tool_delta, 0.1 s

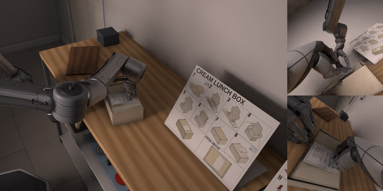R -62 829 1093, 0 100 0, -15 0 99, 9, tips 17 38 134, 25 64 135, 7 63 135, -11 64 132. L -172 791 1054, 82 47 32, -47 88 -9, 23, tips 15 -31 134, 25 -70 135, 7 -70 135, -12 -71 131. Base. Camera 920, 0 60 80, 100 0 0

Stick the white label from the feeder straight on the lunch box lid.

R500499508500500500506t499497501i500500500m501503502 L482496506494513502495t500493499i500503500m500500500r500501500
